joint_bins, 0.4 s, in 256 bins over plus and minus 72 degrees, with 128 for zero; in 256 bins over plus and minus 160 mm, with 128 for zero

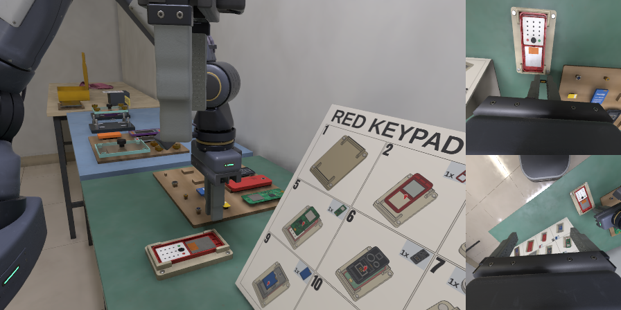R joints -43 28 -15 80 -11 83 31, 444 -43 287, 0 0 -100, 0 100 0, 110. L joints -13 34 -14 105 -18 43 42, 454 202 60, 0 0 -100, -45 89 0, 13. Torso joints 462. Base. Camera 481 -317 336, 1 95 -31, 100 0 3

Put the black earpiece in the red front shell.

128 128 128 128 128 128 128 255 123 135 127 128 129 123 136 27 128 128 128 128
